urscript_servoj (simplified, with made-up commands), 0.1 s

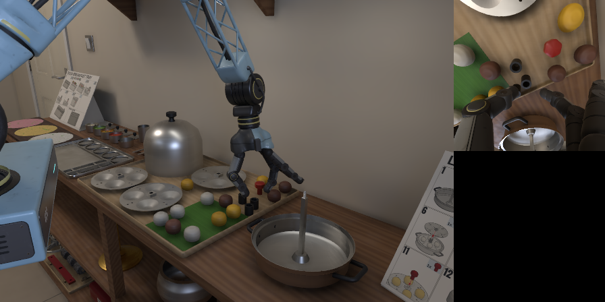R joints -28 43 -5 106 -11 31 41, 667 223 892, 6 -14 -99, 99 -12 8, 42, tips 0 -34 176, 30 120 161, 0 31 178, -30 120 161. Torso joints 566. Camera 260 -597 1328, 34 88 -34, 93 -37 -1
servoj([-0.4853, 0.7568, -0.0867, 1.8534, -0.1867, 0.5403, 0.7098])
rq_move(185)
set_thumb([0.000, -0.034, 0.176])
set_index([0.030, 0.120, 0.161])
set_middle([0.000, 0.031, 0.178])
set_ring([-0.030, 0.120, 0.161])
set_torso([0.566])

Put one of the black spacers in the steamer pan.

servoj([-0.4836, 0.7583, -0.0864, 1.8576, -0.1880, 0.5288, 0.7077])
set_index([0.030, 0.124, 0.158])
set_middle([0.000, 0.032, 0.178])
set_ring([-0.030, 0.124, 0.157])
